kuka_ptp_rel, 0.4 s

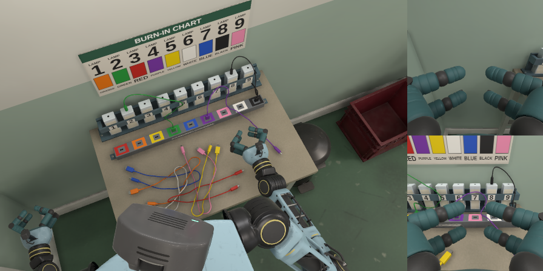R joints -50 28 15 125 60 9 61, 418 -362 977, 100 0 -8, 0 -100 1, 22, tips 19 -19 109, 19 19 109, -19 19 109, -19 -20 109. L joints -30 91 -34 125 109 66 52, 418 364 976, 100 0 -9, 0 -100 0, 22, tips 19 19 109, 19 -19 109, -19 -19 109, -19 19 109. Torso joints 771. Base. Camera -39 -51 2125, 39 -14 -91, -37 -93 -1

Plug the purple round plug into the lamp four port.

R: PTP_REL {A1 -0.14, A2 0.71, A3 0.06, A4 -0.38, A5 0.16, A6 0.50, A7 0.58}
R: GRIP(22.9)
L: PTP_REL {A1 0.07, A2 -0.16, A3 0.07, A4 0.40, A5 0.22, A6 -0.02, A7 -0.72}
L: GRIP(21.8)
SET_base({forward 0.1, left -42.6, turn_left 0.00})
